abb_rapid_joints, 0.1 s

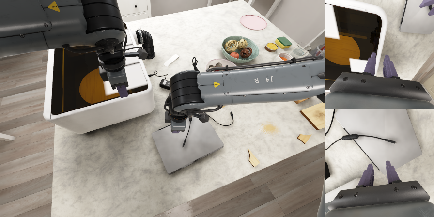R joints 112 19 -110 115 -71 15 96, 400 -61 131, -1 0 -100, -100 4 1, 36. L joints 133 17 -125 95 -73 40 -94, 496 137 266, -4 7 -100, -96 -29 2, 24. Torso joints 602. Base. Camera 223 -2 655, 45 -1 -89, -3 -100 0
T_ROB_R: MoveAbsJ [112.3,19.5,-109.7,114.8,-70.6,14.5,96.2], vmax, fine, tool0;
T_ROB_R: g_MoveTo 36.0;
T_ROB_L: MoveAbsJ [133.5,17.1,-124.7,94.7,-73.2,40.3,-94.4], vmax, fine, tool0;
T_ROB_L: g_MoveTo 24.2;
Set_torso [601.6];
Set_base [0.0,0.0,0.0];

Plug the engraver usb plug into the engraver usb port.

T_ROB_R: MoveAbsJ [112.1,20.9,-109.8,115.8,-69.6,13.9,93.4], vmax, fine, tool0;
